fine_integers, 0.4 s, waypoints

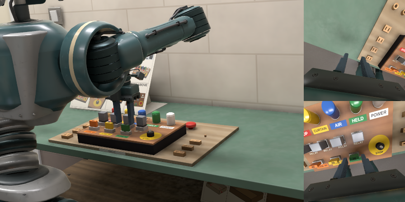R 363 -25 102, 1 0 -100, 0 -100 0, 41. L 384 351 164, 0 0 -100, 18 -98 0, 38. Base. Camera -730 -902 530, 79 55 -26, 55 -83 -9
36328,-2528,10218,-31391,-32,-87,4094,38407,35123,16356,-31286,-2766,60,3794,0,0,0

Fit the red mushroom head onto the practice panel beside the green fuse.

39416,-4165,15523,-31388,-317,-99,4994,38409,35123,16354,-31285,-2766,58,3794,-17,-19,0
